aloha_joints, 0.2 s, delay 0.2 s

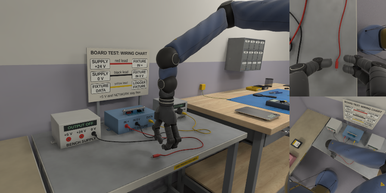R joints 103 31 -124 121 -62 -3 13, 616 -132 49, 0 0 -100, -95 30 0, 27, tips 0 -26 158, 15 24 160, -15 24 160. Torso joints 764. Base. Camera 146 471 437, 68 -69 -23, -71 -70 3
[1.805, 0.546, -2.157, 2.109, -1.074, -0.060, 0.227, 0.18, 0.000, -0.026, 0.158, 0.015, 0.024, 0.160, -0.015, 0.024, 0.160, 0.764, 0.000, 0.000, 0.000]

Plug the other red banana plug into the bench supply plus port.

[1.805, 0.540, -2.167, 2.108, -1.064, -0.063, 0.230, 0.18, 0.000, -0.026, 0.159, 0.015, 0.025, 0.160, -0.015, 0.025, 0.160, 0.765, 0.000, 0.000, 0.000]
